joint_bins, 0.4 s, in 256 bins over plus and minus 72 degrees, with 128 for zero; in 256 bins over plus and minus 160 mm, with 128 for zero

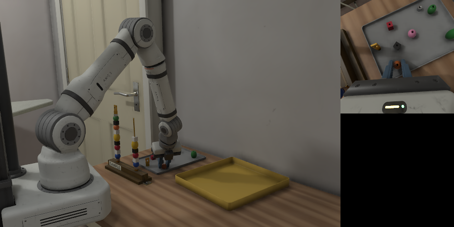R joints -16 44 120 86 26 35, 505 230 23, 9 48 -87, 98 -19 0, 22. Torso joints 511. Base. Camera -159 -1109 614, 45 86 -24, 88 -47 -3

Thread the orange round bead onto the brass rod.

129 119 131 114 130 141 43 128 128 128 128
